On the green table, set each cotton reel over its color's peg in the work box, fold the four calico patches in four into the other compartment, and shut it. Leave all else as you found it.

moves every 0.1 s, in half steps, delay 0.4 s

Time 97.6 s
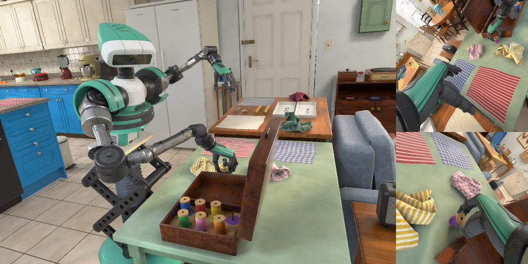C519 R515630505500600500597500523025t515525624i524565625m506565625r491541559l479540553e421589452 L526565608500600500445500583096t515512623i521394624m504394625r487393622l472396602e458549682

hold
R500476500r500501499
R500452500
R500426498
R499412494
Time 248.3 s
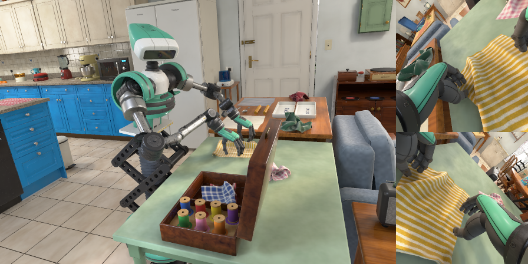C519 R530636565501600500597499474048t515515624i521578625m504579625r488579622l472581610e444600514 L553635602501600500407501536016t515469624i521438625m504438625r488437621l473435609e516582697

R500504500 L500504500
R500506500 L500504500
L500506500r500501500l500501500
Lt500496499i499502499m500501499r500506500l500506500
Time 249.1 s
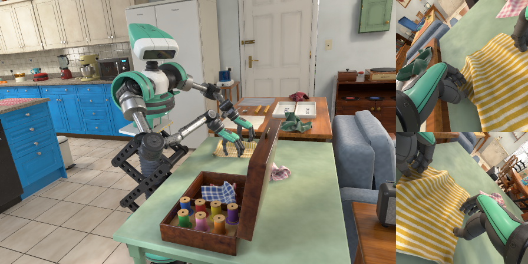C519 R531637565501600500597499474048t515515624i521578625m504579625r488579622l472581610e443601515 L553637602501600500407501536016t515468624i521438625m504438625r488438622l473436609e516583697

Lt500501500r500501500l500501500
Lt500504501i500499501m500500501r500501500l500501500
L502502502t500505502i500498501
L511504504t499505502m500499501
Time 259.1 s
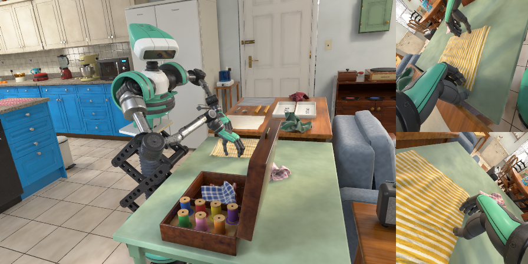C519 R531637565501600500597499474048t515516625i521578625m504579625r488579622l472581610e444601515 L522635627500600500451501587029t515475624i521430625m504432625r488431622l473429609e494561728

L555492470500468500500
L555494470500468500500
L555494470500468500500
L550496473500470498500
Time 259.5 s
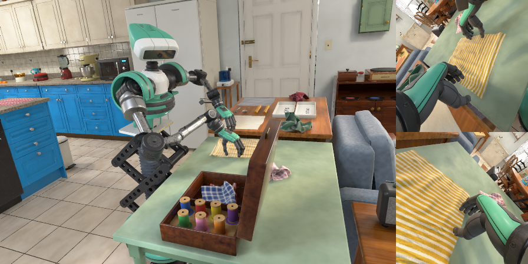C519 R531637565501600500597499474048t515516625i521578625m504579625r488579622l472581610e444601515 L528626624500600500439500580048t515484624i521421625m504422625r488421621l473419609e497563726

Rt500500501 L544496476500474498500
L535496482502480500500
L528496486502484500500
L514498491
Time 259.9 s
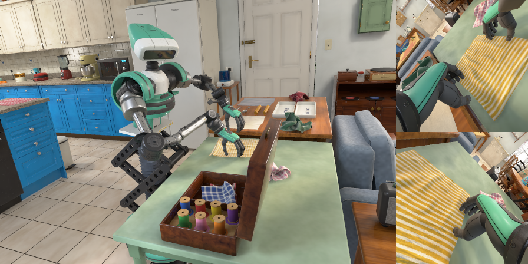C519 R531637565501600500597499474048t515515624i521578625m504579625r488579622l472581610e444601515 L540624617499600500423499563049t515485624i521421625m504421625r488421621l473419609e505571717

hold
hold
hold
hold
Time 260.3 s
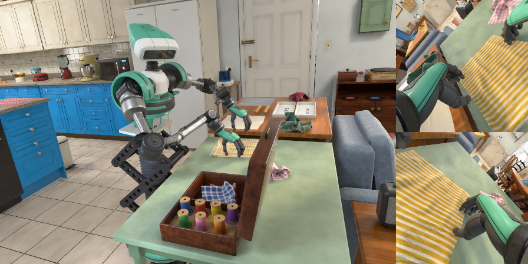C519 R531637565501600500597499474048t515515624i521578625m504579625r488579622l472581610e444601515 L548623613499600500413499550049t515485624i521421625m504421625r488421621l473419609e510576710

Rt501499500
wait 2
L497516503500496500500e500498502
L493532504500492500500
Rt500499500 L490540502500492498500
L488540502500492498500
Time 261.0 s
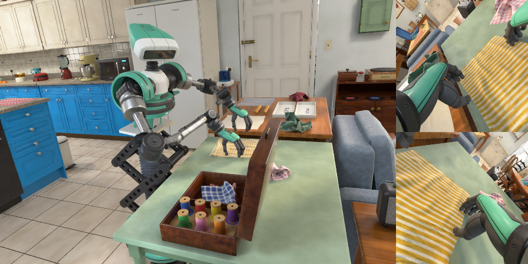C519 R531637565501600500597499474048t515515624i521578625m504579625r488579622l472581610e444601515 L548623613500600500413499549049t515485624i521421625m504421625r488421621l473419609e511576709

L488540502500492500500
L490536502500492500500
L492524502
hold
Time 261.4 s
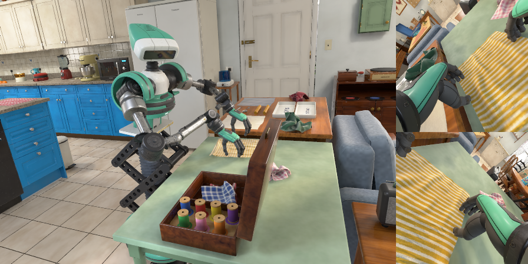C519 R531637565501600500597499474048t515515624i521578625m504579625r488579622l472581610e444601515 L547630613500600500411500545049t515485624i521421625m504421625r488421621l473419609e510578709

hold
hold
L502500500
R498506498 L502504500
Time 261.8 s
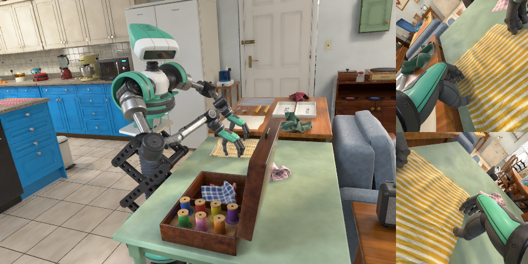C519 R531637565501600500597499474048t515515624i521578625m504579625r488579622l472581610e444601515 L545636614500600500409500541049t515485624i521421625m504421625r488421621l473419609e509581709

L500506500
L498508500
R500508500 L500506500
L500508500
Rt500499501
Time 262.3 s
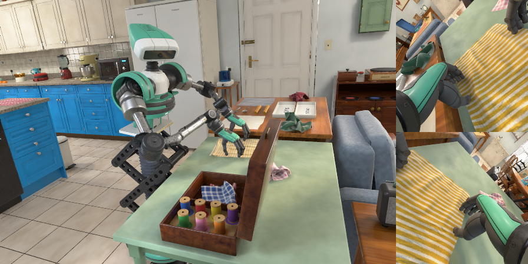C519 R531637565501600500597499474048t515515624i521578625m504579625r488579622l472581610e444601515 L545636614500600500409500541049t515485624i521421625m504421625r488421621l473419609e509581709

hold
R500506498
hold
Li501500500
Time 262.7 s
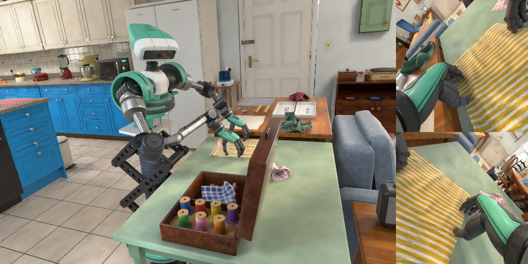C519 R531637565501600500597499474048t515516624i521578625m504579625r488579622l472581610e444601515 L545637614501600500409501541048t515485624i521422625m504422625r488421621l473419609e509581709

L500506500
Rt500498500
Lt501500501
Lm500500501
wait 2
R498508500500500502500t500505500i500495500m500495500r500495500l500496500 Lt501494500i499505500m500505500r500505500l500505500
L500508500500500502500
R500506500t500505500i500495500m500495500r500495500 L500506500i500505500m500505500r500505500l500505500
Rt500505500i500495500m500495500r500495500l500496500 Lt501494499i500505500m500505500r500505500l500505500
Rt500505500i500495500m500495500r500495500 Lt500494499m500505500r500505500l500505500
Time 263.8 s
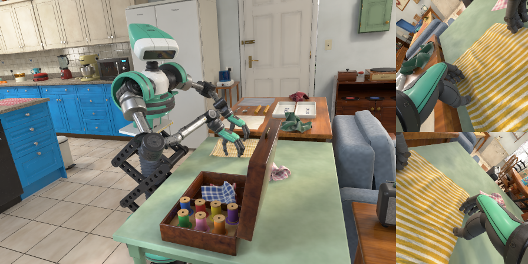C519 R531637565501600500597499474048t515515625i521578625m504579625r488579622l472581610e444601515 L545637614501600500409501541048t515485625i522422625m504422625r488421621l473419609e509581709

Rt500506500i500495500m500495500r500495500l500496500 Lt500495500i500505500m500505500r500505500l500505500
R500508498t500507499i500495500m500495500r500495500l500496500 Lt500496500i500505500m500505500r500505500l500505500
Ri500495500m500495500r500495500l500495500 L498508502t500496500i500505500m500505500r500505500l500505500
R500506498t500507500i500494500m500495500r500495500l501495500 Lt500495500i500505500m500505500r500505500l500505500
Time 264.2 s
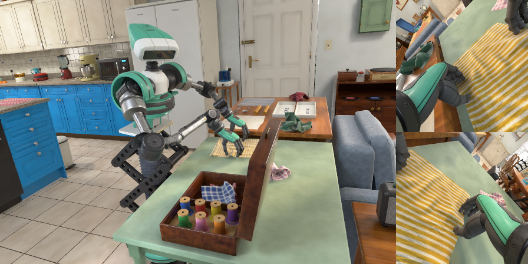C519 R530637566500600501597501474039t515518625i521572626m504572625r488573622l472576610e444601515 L545637614500600500409500541038t515480625i521428625m504428625r488427622l473426609e509581709

Ri500494500m500495500r500495500l501494500 Lt500495500i500505500m500505500r500505500l500505500
R500508500t500504500i500494500m500495500r500495500l500494500 Lt500494500i500505500m500505500r500505500l500505500
Rt500506500i500494500m500495500r499495500l500494500 Lt500493500i500505500m500505500r500505500l500505500
Rt501507500i500494500m500495500r500495500l500494500 L502506502t500493499i500505500m500505500r500505500l500505500
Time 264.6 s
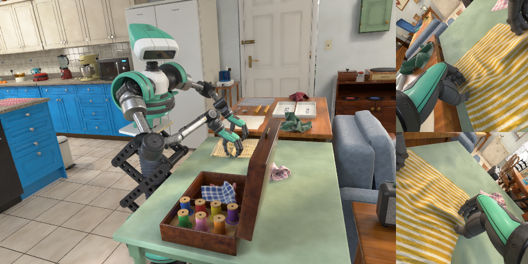C519 R531637565500600501597500474027t515523624i521565626m504566625r488566622l472571610e444601515 L545637614500600500409500541027t515476624i521433625m504435625r488434622l473432609e509581709

R502508498t501507500i500494500m500495500r500495500l500494500 Lt500492499i500505500m500505500r500505500l500505500
Rt501507499i500493499m500495500r500495500l500494500 Lt500492499i500505500m500505500r500505500l500505500
R502506498t501508499i500493499m500495500r500495500l500494500 Li500505500m500505500r500505500l500505500
Ri500494499m500495500r500495500l500494500 L500508500t500496500i500505500m500505500r500505500l500505500
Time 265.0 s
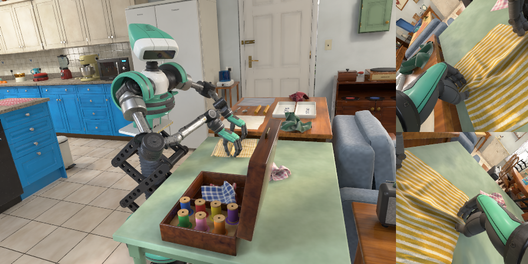C519 R530637566500600501597500474017t514527625i521558626m504559625r488560622l472563610e444601515 L544637614500600500409500541018t515473625i521439625m504441625r488440622l473439609e509581709

Rt500505500m500495500r500495500l500494499 Lt500496500i500505500m500505500r500505500l500505500
R500506500t500506500m500495500r500495500 Lt500496500i500505499m500505500r500505500l500504500
Rt500505499i499497499m500499499 Lt500494500i500505499m500502500
Rt501510497i499495498m500498499 L498508502t500495499i500504499m500502499
